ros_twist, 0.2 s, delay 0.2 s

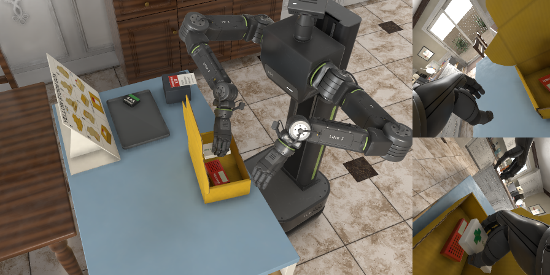R 489 106 938, 31 -6 -95, 37 93 6, 53, tips 10 6 104, 18 70 106, 3 72 105, -10 68 102, -23 67 91. L 487 333 1013, 10 0 -99, -99 -9 -10, 36, tips 12 -15 105, 18 -64 105, 3 -63 105, -10 -64 102, -23 -66 92. Base. Camera 1040 877 2046, -36 -56 -74, -84 55 -1

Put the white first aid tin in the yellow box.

right_twist: {linear: {x: 0.001, y: -0.001, z: -0.085}, angular: {x: 0.00, y: 0.00, z: 0.00}}
right_gripper: {position: 0.038}
right_thumb: {thumb_x: 0.000, thumb_y: 0.000, thumb_z: 0.000}
right_index: {index_x: 0.000, index_y: 0.000, index_z: 0.000}
right_middle: {middle_x: 0.000, middle_y: 0.000, middle_z: 0.000}
right_ring: {ring_x: 0.000, ring_y: 0.000, ring_z: 0.000}
right_little: {little_x: 0.000, little_y: 0.000, little_z: 0.000}
left_twist: {linear: {x: 0.000, y: 0.000, z: 0.000}, angular: {x: 0.00, y: 0.00, z: 0.00}}
left_gripper: {position: 0.036}
left_thumb: {thumb_x: 0.000, thumb_y: 0.000, thumb_z: 0.000}
left_index: {index_x: 0.000, index_y: 0.000, index_z: 0.000}
left_middle: {middle_x: 0.000, middle_y: 0.000, middle_z: 0.000}
left_ring: {ring_x: 0.000, ring_y: 0.000, ring_z: 0.000}
left_little: {little_x: 0.000, little_y: 0.000, little_z: 0.000}
cmd_vel: {linear: {x: 0.000, y: 0.000}, angular: {z: 0.00}}
